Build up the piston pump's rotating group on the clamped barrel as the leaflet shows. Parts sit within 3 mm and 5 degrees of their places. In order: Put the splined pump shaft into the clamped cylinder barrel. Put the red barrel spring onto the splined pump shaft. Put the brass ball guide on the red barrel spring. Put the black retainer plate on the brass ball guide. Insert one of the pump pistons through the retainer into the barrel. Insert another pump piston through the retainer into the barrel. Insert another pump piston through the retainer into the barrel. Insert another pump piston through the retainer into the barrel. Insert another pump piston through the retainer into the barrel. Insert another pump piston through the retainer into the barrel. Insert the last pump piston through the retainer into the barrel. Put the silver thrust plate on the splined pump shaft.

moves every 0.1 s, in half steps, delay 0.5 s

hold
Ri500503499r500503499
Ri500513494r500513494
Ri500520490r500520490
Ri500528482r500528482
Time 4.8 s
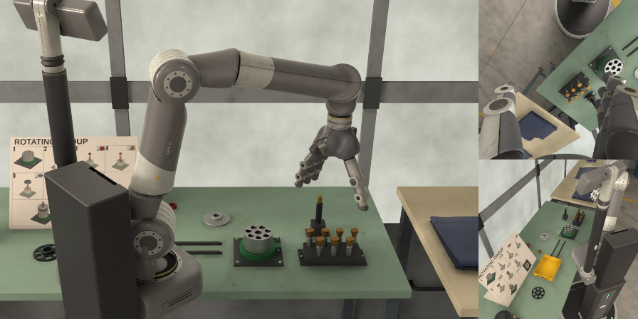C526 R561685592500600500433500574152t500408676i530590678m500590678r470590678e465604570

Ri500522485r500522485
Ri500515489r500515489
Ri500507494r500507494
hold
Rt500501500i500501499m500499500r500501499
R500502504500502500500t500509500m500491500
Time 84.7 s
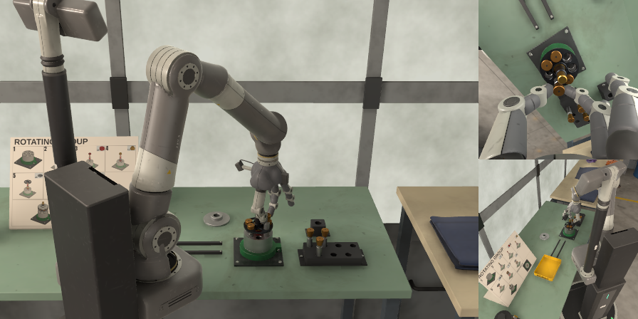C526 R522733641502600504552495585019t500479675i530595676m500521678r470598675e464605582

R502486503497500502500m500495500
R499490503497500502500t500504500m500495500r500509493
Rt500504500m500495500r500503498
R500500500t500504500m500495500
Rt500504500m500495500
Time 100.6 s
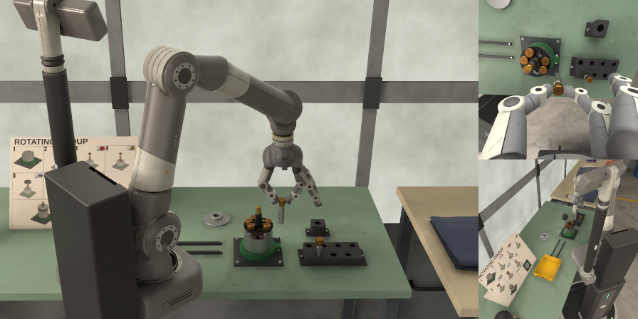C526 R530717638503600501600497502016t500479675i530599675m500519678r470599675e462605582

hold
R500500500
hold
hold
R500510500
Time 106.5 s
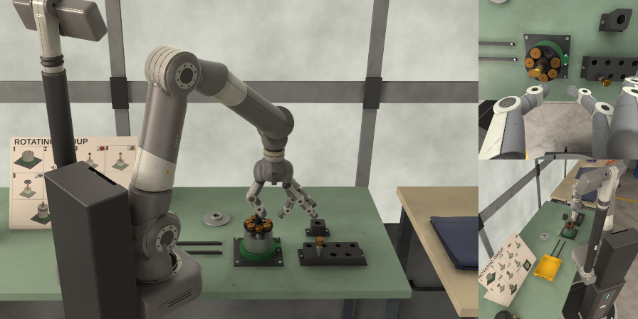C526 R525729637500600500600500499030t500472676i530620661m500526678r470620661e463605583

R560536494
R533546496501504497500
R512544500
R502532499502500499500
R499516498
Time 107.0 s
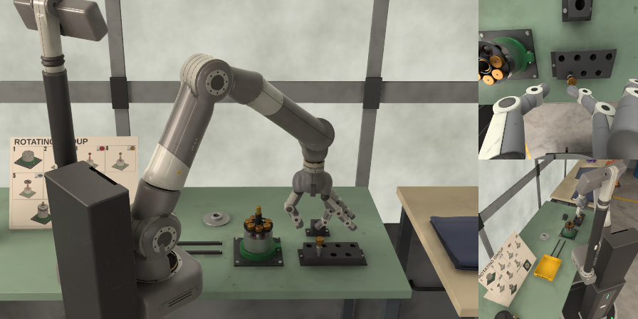C526 R555737634499600499600501492032t500471676i530623658m500527678r470623659e481613594

hold
R498500501
hold
Rt500504500m500496500r500502498
R500502500t500505500
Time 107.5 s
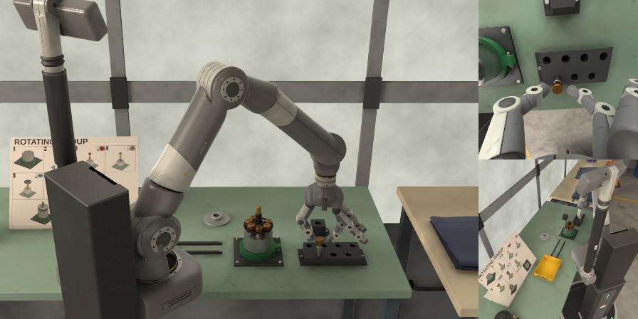C526 R562746634500600500599500490032t500471676i530623658m500527678r470623659e490618598

Rm500496500
R500502500t500505500m500496500
R500502500t500505500m500496500
R500504500t500505500m500496500
Rt500501500m500499500
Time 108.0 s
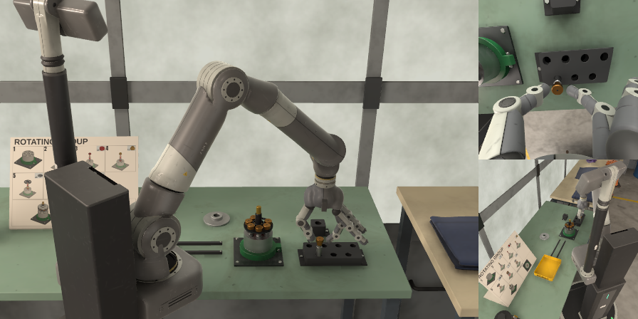C526 R561747633500600500600500490029t500473676i530623658m500525678r470623659e491618598

Rt500506497i500499500m500490496r500500499
R500498500t500512495i500496503m500480492r500497503
R500488500t500516493i500492506m500474489r500493505
R500472500i500493505r500493506
R497446499t500516494i500495503r500492506
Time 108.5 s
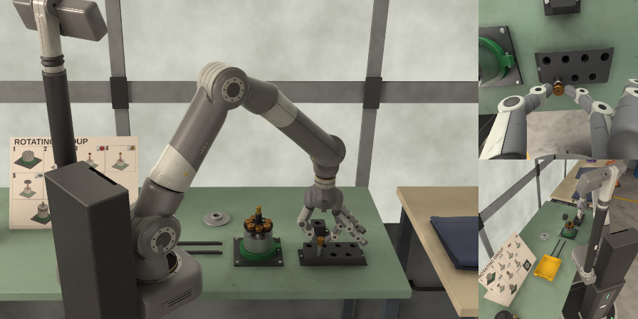C526 R561747634500600500599500490020t500478676i530623658m500521678r470622659e491619599

R492426502i500498501r500492505
R472420512499502498500i500501499r500493505
R452426525499504498500i500503498r500494504
R432440535499504498500r500494504
R419454540500506500500r500498501
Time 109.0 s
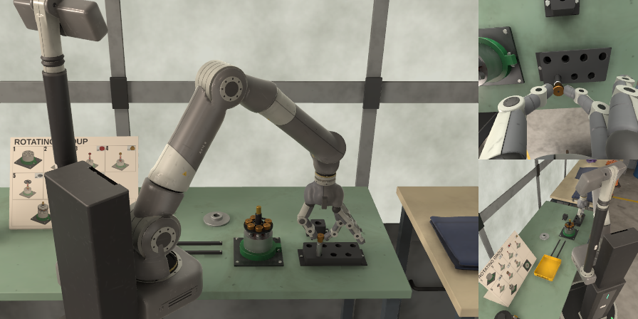C526 R561745634500600500599500490016t500479675i530611668m500519677r470615665e490618598

R413460542498508501500
R413462542497506499500i500503498r500499500
R413464542499506498500
R414470539500506500500r500497502
R423486528500506500500r500496502
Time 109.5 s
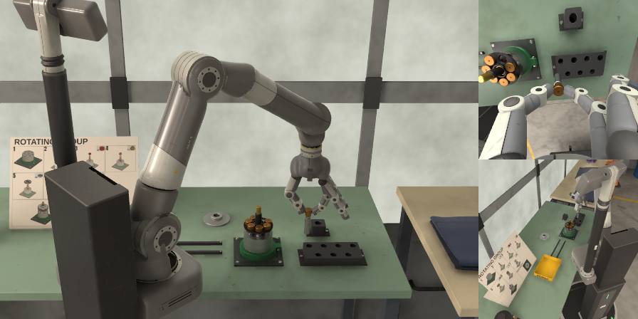C526 R552726638502600500599498488016t500480675i530604673m500519677r470606672e476610592

R440502521500504500500
R464514510r500498501
R486520504r500498501
R496514500
hold
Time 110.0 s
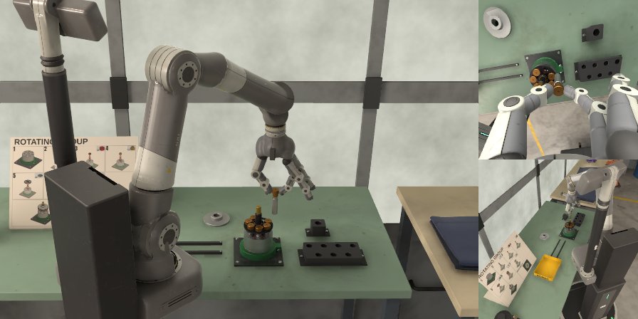C526 R528716650503600499598497481016t500480675i530605672m500519677r470603673e463605586

hold
hold
hold
R500510500
R500522500
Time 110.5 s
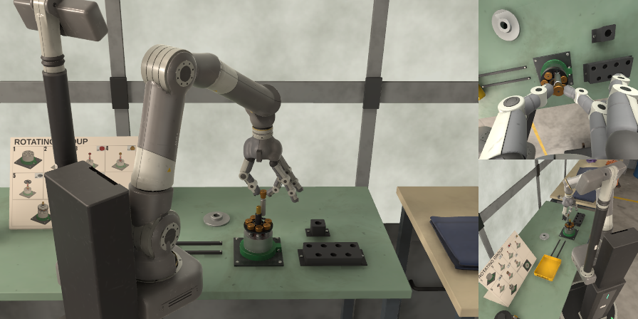C526 R519719653503600499598497479016t500480675i530605673m500519677r470599675e461605585

R500534500
R500540500
R500542500
R500538500
R500532500
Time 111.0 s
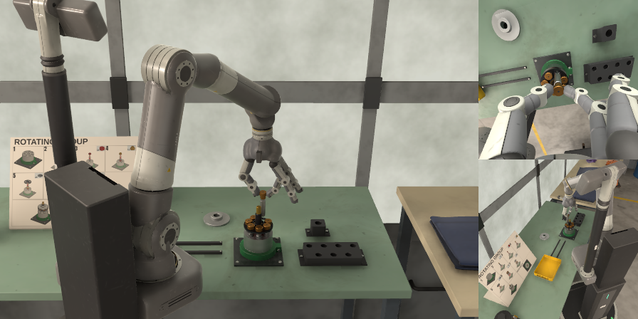C526 R519719653503600499598497479016t500480675i530605673m500519677r470598675e461605586

R500524500
R499514498
hold
hold
hold
